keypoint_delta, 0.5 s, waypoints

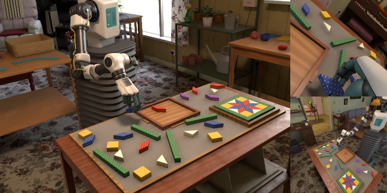R -85 566 1160, 0 100 0, 59 0 -81, 23, tips 15 28 124, 24 69 125, 6 64 124, -10 41 57, -22 42 52. Base. Camera 656, -2 41 91, 100 5 0

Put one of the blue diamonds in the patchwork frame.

R595514548513500491486500509t501510498i499492498m500498499r499501499l500500500 B500500500
